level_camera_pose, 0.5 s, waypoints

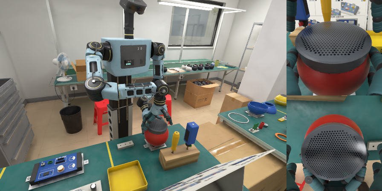R 98 473 619, 0 100 0, -94 0 -35, 112, tips 19 -78 124, 19 78 124, -19 78 124, -19 -77 124. L 89 515 640, 34 31 -89, -93 0 -36, 112, tips 20 63 131, 19 -66 130, -19 -71 127, -19 68 129. Base. Camera 614, 2 43 90, 100 -4 0
R525618405500600500406500465112t500500500i500500500m500500500r500500500 L522629410534531411407500464112t500500500i500500500m500500500r500500500 B500500500

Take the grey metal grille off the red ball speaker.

R525618405500600500406500465102t500522507i500481507m500482507r500517507 L522629410534531411406501465098t499468504i500554501m500541507r500458505
